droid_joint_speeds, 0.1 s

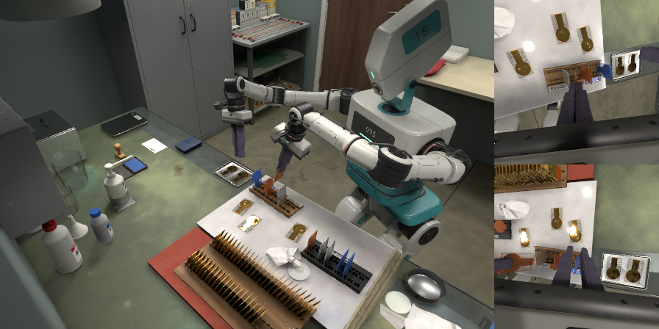R joints 84 43 -53 80 92 -105 22, 544 -233 201, 10 33 -94, 28 -92 -29, 16. L joints 111 9 -90 86 110 -78 99, 443 -86 202, 8 -27 -96, 35 -89 28, 1. Torso joints 250. Base. Camera 914 750 942, -30 -74 -60, -92 40 -3

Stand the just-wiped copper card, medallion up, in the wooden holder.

[0.32, -0.02, -0.51, 0.00, -0.38, 0.02, -0.49, 0.88, 0.19, -0.89, -0.19, -0.90, 0.07, -0.65, -0.16, 1.00, 0.001, 0.000, 0.000, 0.00]
